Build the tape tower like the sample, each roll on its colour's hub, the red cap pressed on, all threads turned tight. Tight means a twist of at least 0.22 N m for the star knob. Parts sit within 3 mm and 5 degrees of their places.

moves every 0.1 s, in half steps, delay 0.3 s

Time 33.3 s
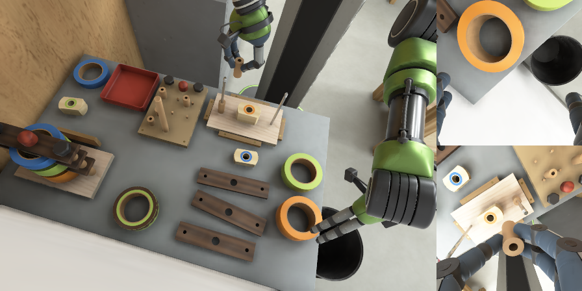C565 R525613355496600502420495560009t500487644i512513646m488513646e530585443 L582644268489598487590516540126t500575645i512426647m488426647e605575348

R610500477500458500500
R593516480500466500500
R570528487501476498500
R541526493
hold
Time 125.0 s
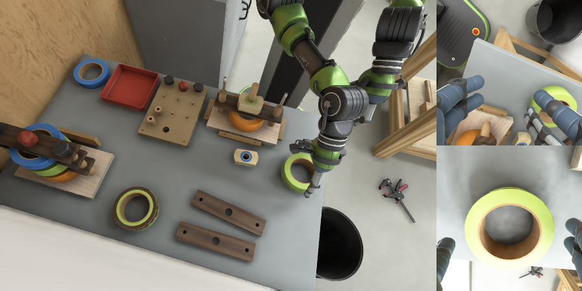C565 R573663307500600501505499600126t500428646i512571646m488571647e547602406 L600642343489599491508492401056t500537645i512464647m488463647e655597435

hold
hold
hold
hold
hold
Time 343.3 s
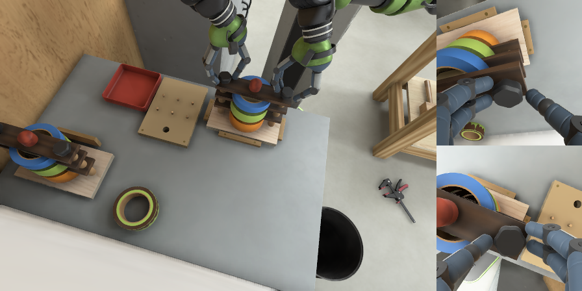C565 R513628360503596472402497478037t500472645i512527647m488527647e530581450 L555628349481596480580503440037t500528645i512473646m488473647e635580392

hold
hold
R501498503
R503496504 L502498505
L502498505
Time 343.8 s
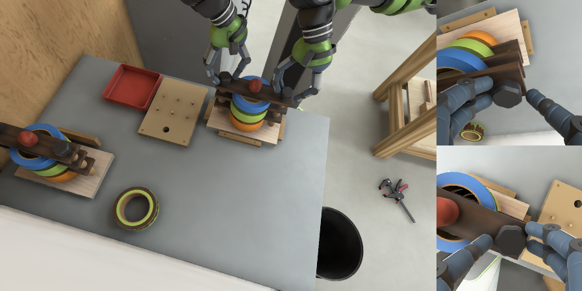C565 R513628359503596473403497478037t500472645i512527647m488527647e530581449 L555628348481596480580503440037t500528645i512473646m488473647e635580392

L503498504
hold
hold
R501500503500504500500t500505500i500494500m500495500 L502500501500504500500t500495500i500504500m500505500
R501500503498506499500 L500500500500506500500
R501500503498510499500m500495500 L500500500500510500500t500495500m500505500
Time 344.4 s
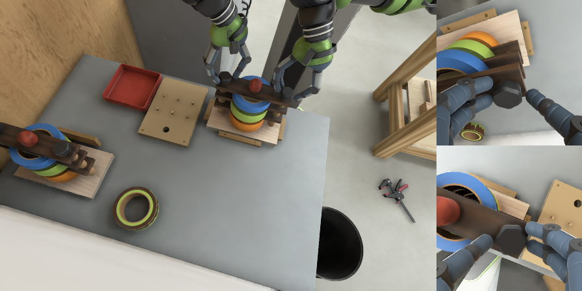C565 R514628360503596473402497478037t500472645i512527647m488527647e530581449 L555628349481596480580503440037t500528645i512473646m488473647e635580392

R502500501498510499500t500505500i500499500m500495500 L502498501500510500500t500495500i500504501m500499500
R502498501500512500500t500505500m500495500 L502498501500512500500t500498500i500504501m500499500
R502498501500514500500t500501500i500498500m500499500 L502498501500514500500t500501500i500504500
R502498501500522500500t500512495i500488496m500490496 L502498501500522500500t500499500i500501500m500502500
R502500501500532500500t500522490i500479493m500481493 L502500501500532500500t500486495i500510497m500511497
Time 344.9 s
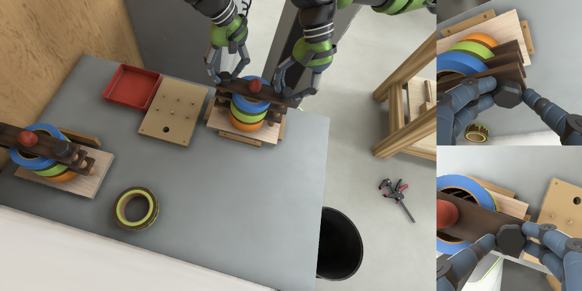C565 R513628360502596472401497484028t500478646i512523647m488522647e531581451 L555628349480596481576503435029t500522646i512478647m488475647e636580393

R504500502500540500500t500532483i500472488m500474488 L503500499500540500500t500474489i500518493m500520493
R504498502500542500500 L503500499500542500500i500519492
R504498502500544500500m500475489 L500498500499544502500i500518493m500519493
R502496501500544500500t500529485 L499498502499544502500t500475488i500520492m500522491
R502496501498544499500i500473488 L499498502497544501500t500472486i500522491m500525490
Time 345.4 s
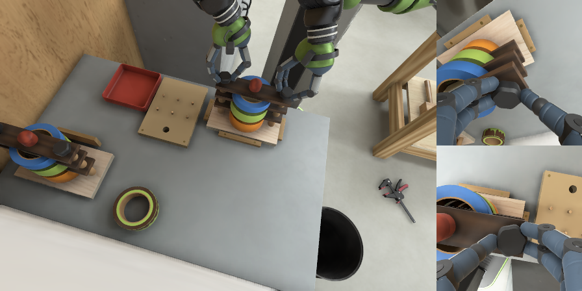C565 R514628359495596473400497509023t500480644i512521647m488520646e533581455 L555628348476596487557504418023t500519644i512481646m488477646e641579394

R502496501498542499500 L499498502497542501500t500470484i500523490m500527489
R502496501498534499500 L499496502498532499500
R502496501498526499500 L499496502500520500500
R502498501498520499500 L498498504500512500500
R501498503498516499500 L500498504499508502500
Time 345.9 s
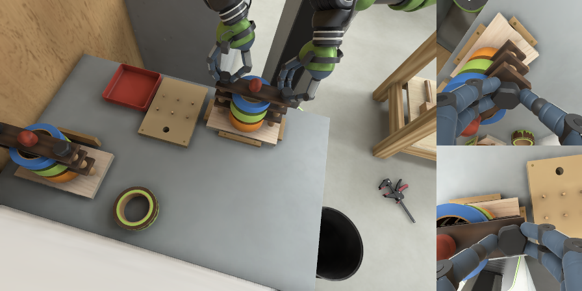C565 R514628359488596476406497535023t500480644i512521647m488520646e534581460 L555628348473596493534503406022t500519644i512482646m488477646e645578397

R501496503500516500500 L500498504499508502500
R502496501500516500500
R502496501500516500500 L500496504500508500500
R502496501498516499500
R502496501498516499500 L500498504500508500500
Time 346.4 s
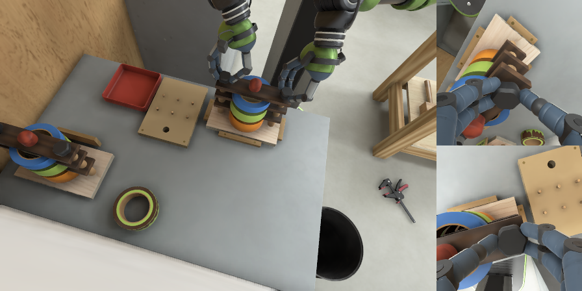C565 R514628359485596477411497545023t500481644i512521647m488520646e535580461 L555628348473596495529503404022t500519644i512482646m488477646e646577398

R502498501498516499500 L500498504500508500500
R502498501499516502500 L500496504500508500500
R502496501499514502500 L500496504500508500500
R502496501500512500500
R501496503498510499500 L500498504500506500500
